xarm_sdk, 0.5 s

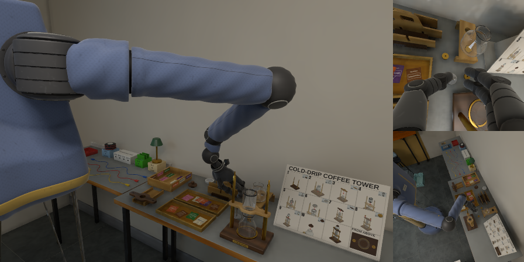R 849 -199 136, 55 -16 -82, 13 -95 28, 24, tips 0 -24 177, 15 22 178, -15 22 178. Base. Camera -112 -856 735, 70 67 -25, 70 -71 2
arm.set_servo_cartesian([848.6, -198.9, 135.7, 161.3, -30.2, 17.5])
arm.set_gripper_position(131)
arm.move_thumb(0.0, -23.8, 176.5)
arm.move_index(15.2, 22.2, 178.1)
arm.move_middle(-15.2, 22.3, 177.8)
base.move(0.0, 0.0, 0.0)

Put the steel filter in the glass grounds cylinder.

arm.set_servo_cartesian([846.5, -198.6, 104.0, 160.2, -29.7, 18.0])
arm.set_gripper_position(133)
arm.move_thumb(0.0, -24.2, 176.8)
arm.move_index(15.2, 22.6, 178.2)
arm.move_middle(-15.2, 22.1, 177.9)
